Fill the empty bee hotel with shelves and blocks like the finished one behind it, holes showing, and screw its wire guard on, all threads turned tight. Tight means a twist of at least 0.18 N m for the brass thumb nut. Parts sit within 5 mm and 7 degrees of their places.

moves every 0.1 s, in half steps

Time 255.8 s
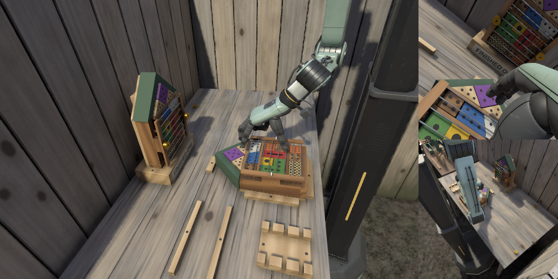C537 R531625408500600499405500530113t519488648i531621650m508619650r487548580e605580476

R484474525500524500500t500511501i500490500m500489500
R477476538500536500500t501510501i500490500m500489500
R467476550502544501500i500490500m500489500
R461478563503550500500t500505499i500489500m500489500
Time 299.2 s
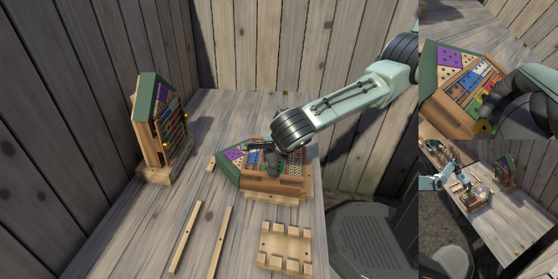C537 R534630382500600500509500600027t520533649i531579650m508579650r487551567e610555387

R500500500500444500500m500504500r500499502
R502500501500436500500i500502500r500498506
R503500500500428500500t499500500m500502500r500499506
R501502498499424502500r500499507
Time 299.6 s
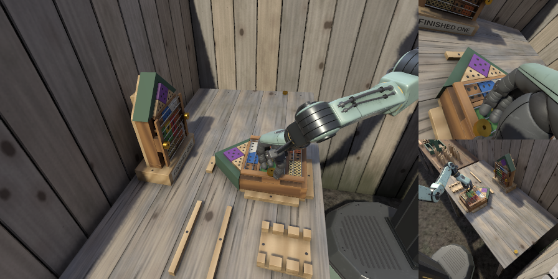C537 R534630382501600500466500594032t520531648i531581650m508582650r487550572e625568393

R500502500499422502500t499499500r500499506
R500500503499422502500r500499505
R499500502499426502500r500499503
R500502500499430502500r500500502
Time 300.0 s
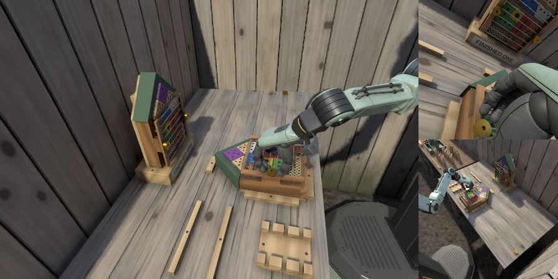C537 R534629382501600500416500554033t519530648i531582650m508582650r487548579e639577402

R500502500499432502500r500500501
R500502500499434502500
R500502500498438499500
R500502500498440499500
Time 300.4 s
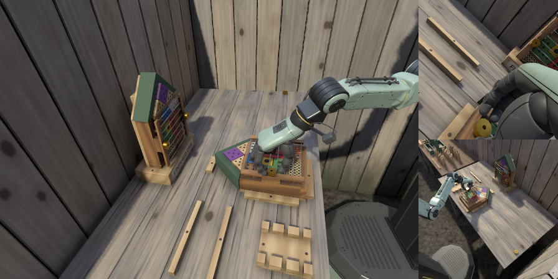C537 R534630382501600501400501507033t519530648i531582650m508582650r487549579e646580409

R500500500497442500500
R500500500497444500500
R499500502498442499500
R499500502500442500500
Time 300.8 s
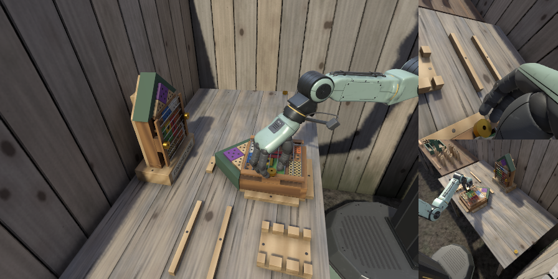C537 R534630382500600501407501464033t519530648i531582650m508582650r487549579e645580412

R499500502498442499500
R500502500498440499500
R500502500498438499500
R500500500498434499500
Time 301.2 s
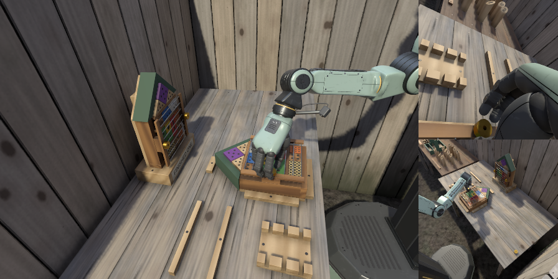C537 R534630382500600501433501426033t519530648i531582650m508582650r487549579e637578414

R499500502498430499500t500501500m500498500
R499504502498428499500t500504500i500496500m500495500
R500508500498426499500t500508500i500493500m500492500
R500508500501448498500t500510500i500491500m500495500
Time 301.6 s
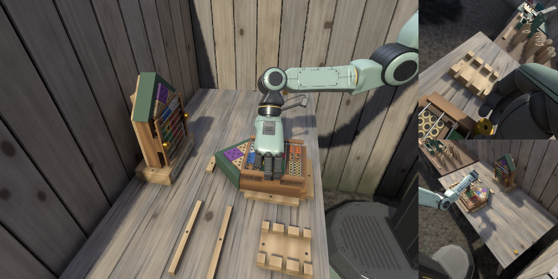C537 R534631382500600500480500402023t519534649i531577650m508576650r487549579e623571416

R500502500501478498500t500499500i500496500m500495500
R501500498t500500499i500501500m500499500
Rt500505498i499499499m500498499r500500499
Rt501512497i499497499m500497498r500500496
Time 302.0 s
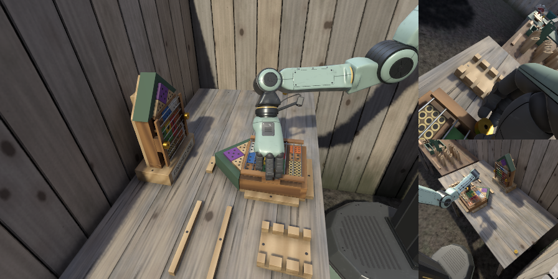C537 R534631382500600500485500401021t519535648i531575650m508574650r487549579e619568416

R500500500500524500500t501509498
R500500500498556499500t501505499i500499499m500499499r500500496
R501500498500572500500t501506499i500498500m500498500r500500497
R501500498500572500500t501508498i499497499m500498499r500500497
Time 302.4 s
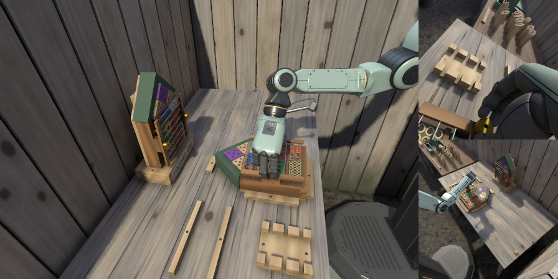C537 R534631382501600500447500415020t519536648i531575650m508574649r487549574e629574416

R501500498500570500500t502509498i499496499m500496499r500500497
R500502497502566501500t503510498i499496499r500501497
R500500497502564501500t503511497i499495498m500495498r500501497
R501500498502560501500i499496499r500501497
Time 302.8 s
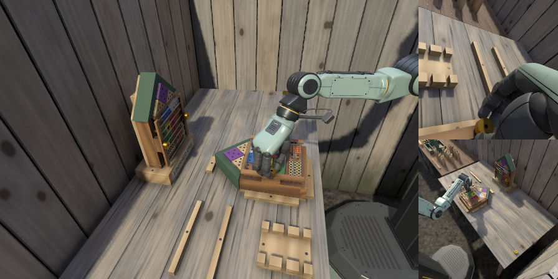C537 R534631382501600499413501451019t519536648i530575649m508574649r487550570e641579414

R501500498502558501500r500501497
R500500497502558501500
R498500499500556500500
R498500499500556500500i500495499r500501499
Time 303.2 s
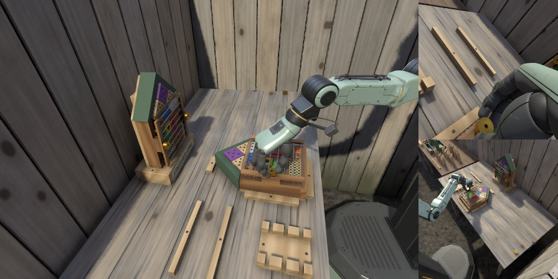C537 R534631382501600499401501486019t519536648i530575649m508574649r487550568e646580411

R500500497502558501500
R500500497502560501500
R500500497503560500500
R500500497501562498500
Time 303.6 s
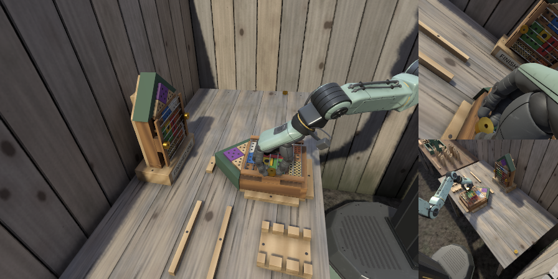C537 R534631382500600499407501536019t519537648i531575650m508574649r487551567e645580407

R498500499501566498500
R498500499503572500500
R498500499503576500500
R498500499501578498500
